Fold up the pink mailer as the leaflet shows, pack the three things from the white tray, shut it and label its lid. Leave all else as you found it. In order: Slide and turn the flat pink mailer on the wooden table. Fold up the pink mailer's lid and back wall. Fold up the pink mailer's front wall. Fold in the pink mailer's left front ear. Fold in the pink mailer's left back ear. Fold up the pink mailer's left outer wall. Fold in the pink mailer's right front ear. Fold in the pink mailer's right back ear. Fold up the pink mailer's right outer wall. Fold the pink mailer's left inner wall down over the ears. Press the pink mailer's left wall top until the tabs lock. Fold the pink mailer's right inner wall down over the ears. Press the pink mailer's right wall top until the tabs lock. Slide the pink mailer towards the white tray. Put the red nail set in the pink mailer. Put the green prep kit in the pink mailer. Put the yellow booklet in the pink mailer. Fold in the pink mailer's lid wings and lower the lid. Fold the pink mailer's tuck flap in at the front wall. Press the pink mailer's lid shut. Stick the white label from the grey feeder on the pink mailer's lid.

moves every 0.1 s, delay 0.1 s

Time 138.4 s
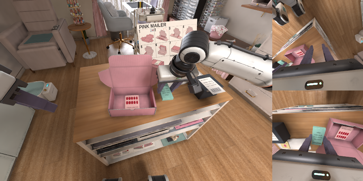C548 R528598336498595532400500492050e600550295 L432571296506595530402500520040e367540246 E497548

R447501498499503500500
R447501499
R447504499e453499515
R451511499e457501510
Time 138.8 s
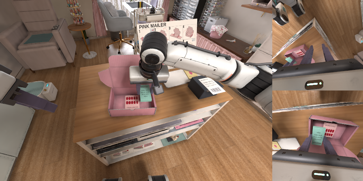C548 R505598335499595530400501494050e578551304 L432571296506595530402500520040e367539246 E497548

R466526499e471511503
R482539500e488520497
R493532500e498517496
R498517500e502507498
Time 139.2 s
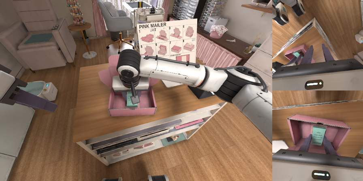C548 R494611335499595531400501494050e569557304 L432571296506595530402500520040e367539246 E497548

R500510500e502503499
R501509500500500501509e502506498
R500506500e501503499
R500501500e500501500
